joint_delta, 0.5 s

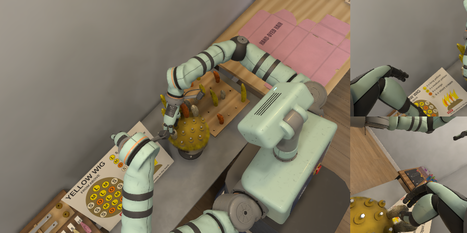R joints 102 32 -54 92 131 -83 8, 422 110 356, -3 7 -100, -16 98 7, 17, tips 12 27 103, 19 55 105, 5 57 105. L joints 132 92 -66 108 146 -124 92, 419 276 540, 0 0 -100, -100 0 0, 81, tips 13 10 103, 18 -89 104, 3 -90 105. Torso joints 190. Base. Camera 93 340 1302, 34 -26 -91, -78 -61 -12

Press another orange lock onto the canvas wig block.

R476666547632581468538511t500493501i500504500m501503500 L499500500500499501499500 B500500500
